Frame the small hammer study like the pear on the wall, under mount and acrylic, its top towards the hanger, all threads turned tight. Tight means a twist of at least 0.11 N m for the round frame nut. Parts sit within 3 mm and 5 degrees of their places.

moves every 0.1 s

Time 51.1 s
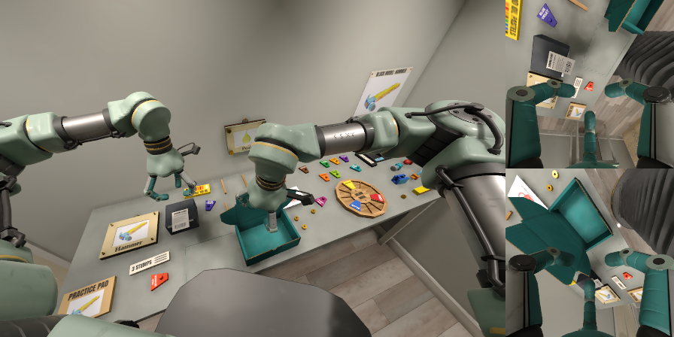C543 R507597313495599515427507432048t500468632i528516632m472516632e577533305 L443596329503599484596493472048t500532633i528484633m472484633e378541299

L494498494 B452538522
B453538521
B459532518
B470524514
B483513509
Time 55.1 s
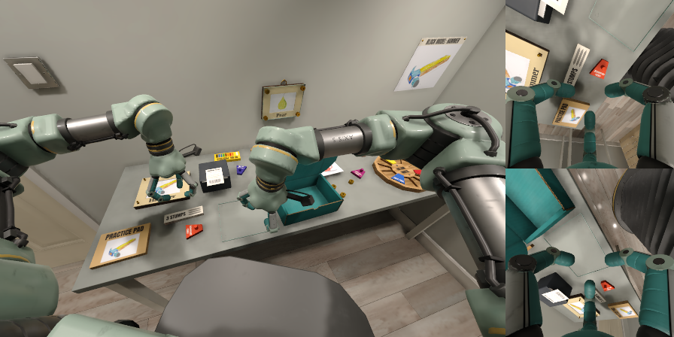C543 R506601317496599515427508432048t500468632i528516632m472516632e578537310 L442601332504599485596492472048t500532633i528484633m472484633e380544304

R500512498 L501511498
L501505499
R500501499
hold
R501500499
hold
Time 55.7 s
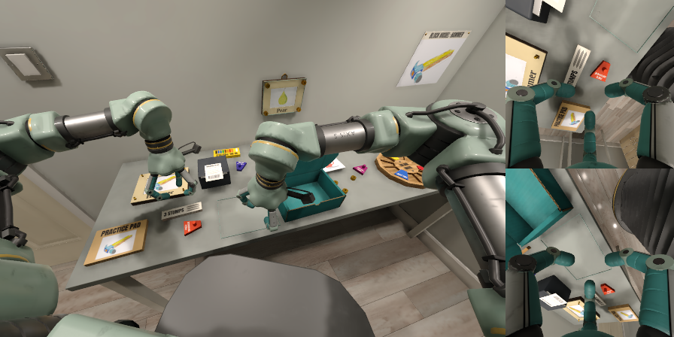C542 R506599317496599515427508432048t500468632i528516632m472516632e578535310 L442599333504599485596492472048t500532633i528484633m472484633e380543305

hold
R499502499 L508499501
R497504500 L516500504
R494508501 L528500508
R492511502 L538501512
R489514502 L551502516
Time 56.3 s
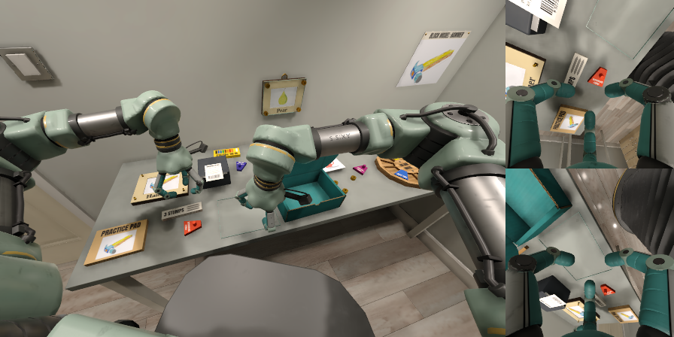C542 R505600318496599515427508432048t500468632i528516632m472516632e577537310 L447599335504599485596492472048t500532633i528484633m472484633e385543310

R488517503 L561503519
R486520503 L570503521
R485523504 L574505522
R486525505500499500500 L573509522
R488526505 L567516521
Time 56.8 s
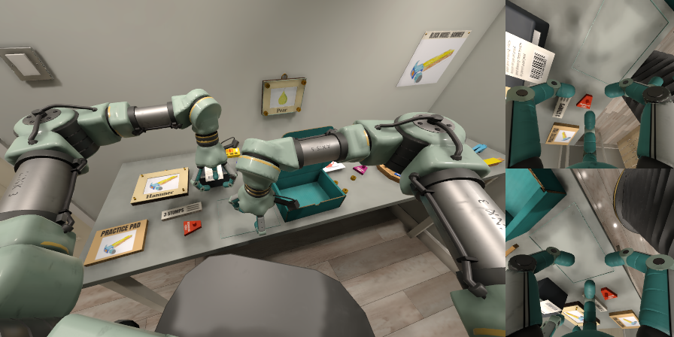C542 R500608319496599515427508432048t500468632i528516632m472516632e571542312 L472601343503599484596492472048t500532633i528484633m472484633e406544324

R491525505 L555525517
R494524505 L541533514501499500500
R496521504 L528538509
R498518503 L518539507
R499514502 L512535504
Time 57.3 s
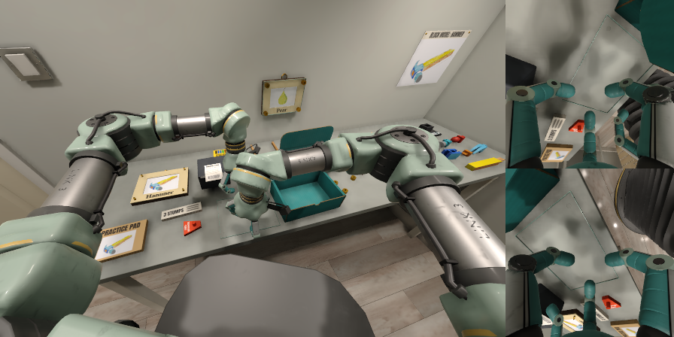C542 R497617321496599515427508432048t500468632i528516632m472516632e568548313 L487611348503599485596492472048t500532633i528484633m472484633e421551330

R500510501 L508528502
R500506501 L505517501
L503509500
hold
hold
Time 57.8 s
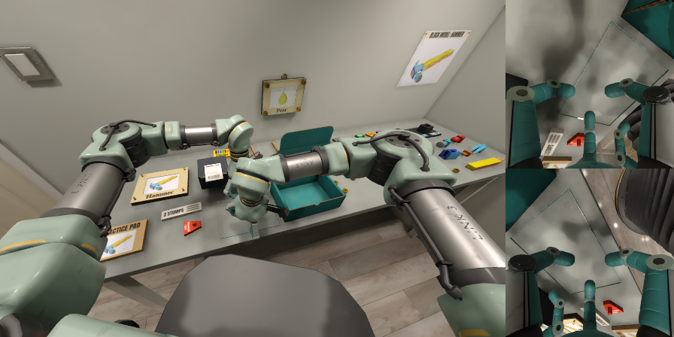C542 R497620322496599515427508432048t500468632i528516632m472516632e568551314 L490620350504599485596492472048t500532633i528484633m472484633e423555331

hold
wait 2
R501504499 L501504498
R501509499 L501509497500501500500
R501515500 L501515497
R501518500 L501518497
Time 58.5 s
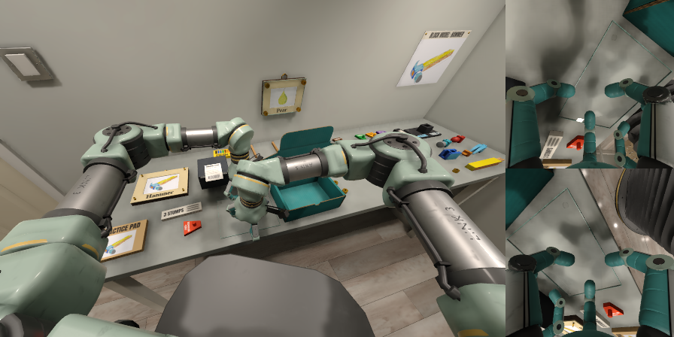C542 R497623322496599515427508432048t500468632i528516632m472516632e568552314 L490623349504599485596492472048t500532633i528484633m472484633e424557331

R501517500 L501518498
R501515499 L501515498
L501510499
hold
R500501499501500500500
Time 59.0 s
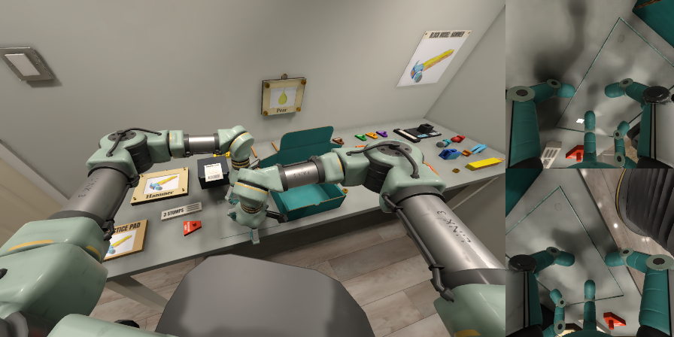C542 R497628322496599515427508432048t500468632i528516632m472516632e567556314 L490628349504599485596492472048t500532633i528484633m472484633e424560331

R500500499
hold
L500499498
hold
L500500498
R501500499
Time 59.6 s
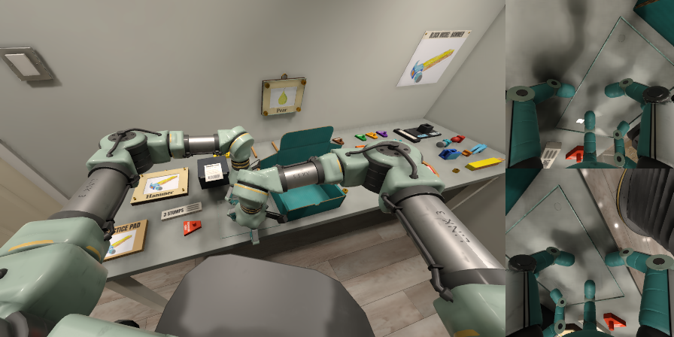C542 R497628322496599516427508432048t500468632i528516632m472516632e567556314 L490629349504599485596492472048t500532633i528484633m472484633e424560331

L501501498
R500500500
R500500502 L501501496
R500500503 L502501495
R499501503 L502501494
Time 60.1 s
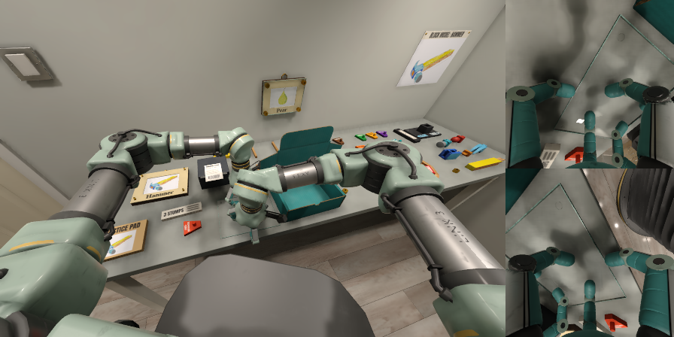C542 R496629323496599516427508432048t500468632i528516632m472516632e567556314 L490629348504599485596492471048t500532633i527484633m472484633e424561331

R499501503 L502501494
R499500503 L502501494
R500500503 L501500494
R500500503i500500501
R500500503i499499501 L501499495
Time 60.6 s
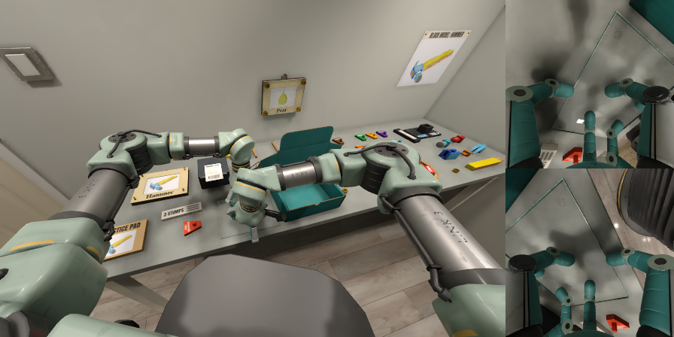C542 R496629325497599515427508432049t500468632i529517632m472516632e567557314 L491629347504599486596492472049t500532633i529483633m472484633e424561331

hold
Ri497498501
Li497501500
Li496502499
Ri496498500 Li495502499
Ri495497500
Li495503499
R501499501 L501499497i494503499
R500497501i495497500 L501497497i494504499
R499494502i494497500 L499494497i493504499
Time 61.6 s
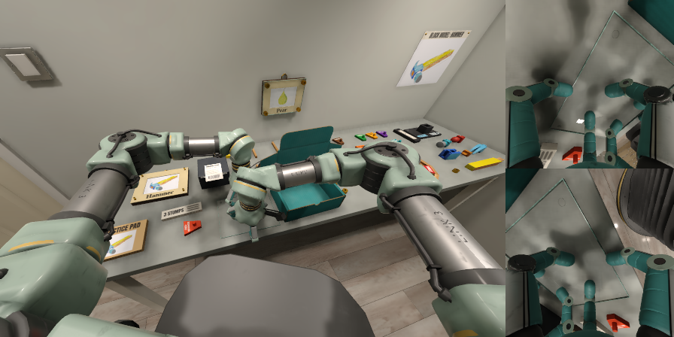C542 R496629325497599515427508432049t500468632i530517633m472516632e567557314 L491629347504599486596492472050t500532633i530482633m472484633e424561331

R497491503 L497491498
R493487503i494496499 L493487499i492504498
R490482503i493496498 L490482499i492504497
R487476501i492495497 L487476497i492505496
R485471499i492495496 L485471495
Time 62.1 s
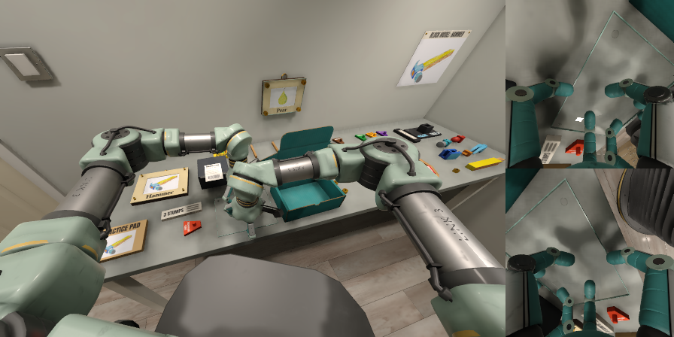C542 R494626325497599515427508432050t500468632i530518635m472516632e564554314 L489626347504599485596492472049t500532633i529483634m472484633e421558330

R483467497i491495496 L485467492i492505496
R483464495i491494495 L484464490
R482463492 L484463487i491505496
R482462490i490494494 L483463485i491505495
R482465488 L483466483
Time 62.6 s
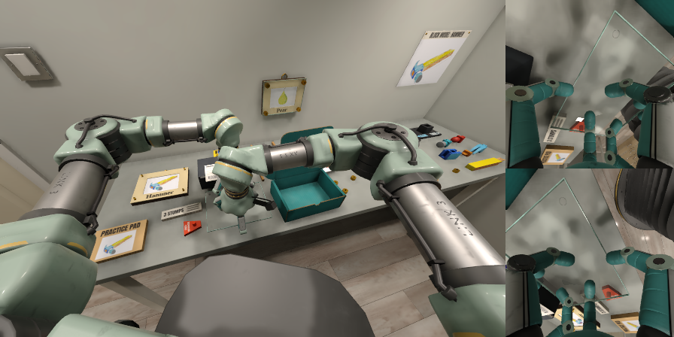C542 R488614323497599515427508432049t500468632i530517634m472516632e559546314 L483614346504599486596492472049t500532633i530483634m472484633e414550328

R483468487 L483469482i490505495
R484473487i490494494 L485473481
R487477488 L487478482i490506495
R489482490i489494494 L490482485i489506495
R492486493i489494495 L493487487i489506494
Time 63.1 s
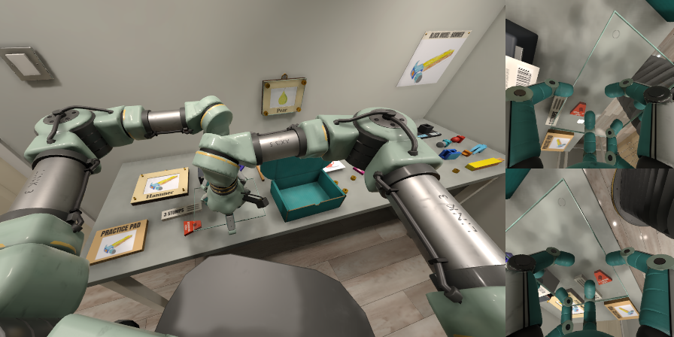C542 R482604318497599515427508432049t500468632i529517632m472516632e553540314 L476604340504599486596492472049t500532633i529483633m472484633e408545325

hold
R498494499 L499494493i489507494
Li489507494
Ri489493495
Li488507495
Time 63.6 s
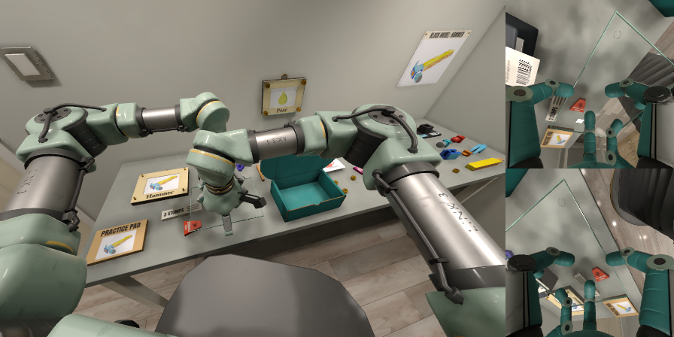C542 R480602316497599515427508432049t500468632i529517632m472516632e552538314 L475602339504599486596492472049t500532633i529483632m472484633e407544324

Ri488493495
hold
B499505500
B496515500
Li487507494 B493528499
Ri487493495 B490539499
